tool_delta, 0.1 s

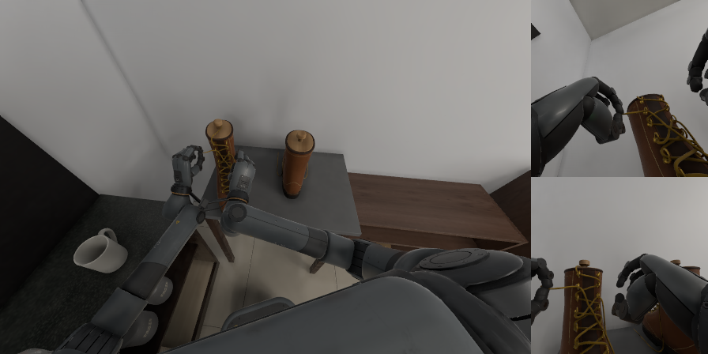R -100 430 440, -26 33 91, 50 -75 42, 3, tips 17 33 107, 25 60 109, 6 44 75, -13 40 67. L -227 414 476, 38 -2 93, 19 98 -5, 0, tips 17 -40 107, 24 -50 109, 6 -45 66, -13 -42 58. Base. Camera 630, 0 76 65, 100 0 0

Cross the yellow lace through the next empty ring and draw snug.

R497499503506506504497t500501500i500499500m500499500r500501500 L500500500t501496498i500504498m500501500r500500501 B500500500
